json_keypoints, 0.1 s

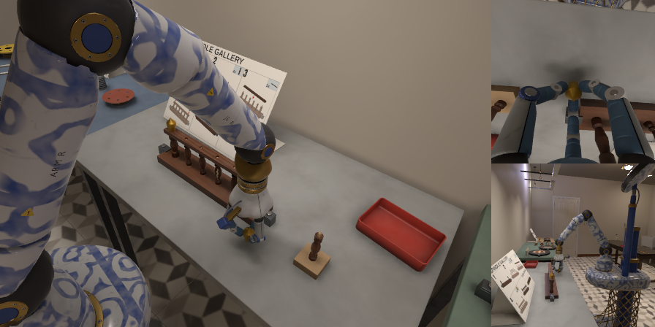R 458 -56 42, 0 0 -100, 34 94 -1, 21, tips 0 -18 146, 17 9 146, -16 10 146. Base. Camera 128 -358 616, 55 54 -64, 72 -70 3
{"arm": {"points": [458.8, -55.7, 162.2, 451.5, -75.6, 42.3, 465.5, -36.9, 42.1], "thumb": [0.0, -18.1, 146.0], "index": [16.7, 9.3, 146.2], "middle": [-15.7, 9.6, 146.4]}, "base": [0.0, 0.0, 0.000]}

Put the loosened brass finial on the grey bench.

{"arm": {"points": [458.2, -54.9, 158.0, 453.5, -67.6, 38.0, 462.2, -43.4, 37.9], "thumb": [0.0, -9.0, 141.9], "index": [2.8, 2.8, 139.1], "middle": [-2.2, 2.4, 139.0]}}
